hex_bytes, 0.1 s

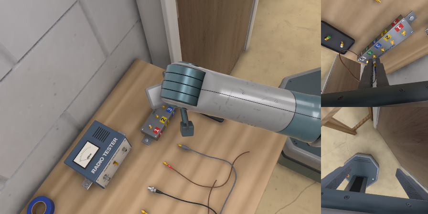R 237 472 675, 0 100 0, -24 0 97, 128. L -60 624 392, -17 85 50, -95 0 -32, 8. Camera 1562, -12 87 48, 99 14 0

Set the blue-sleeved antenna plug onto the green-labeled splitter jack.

80080080080080080000082280880980D7FB7F8FFC
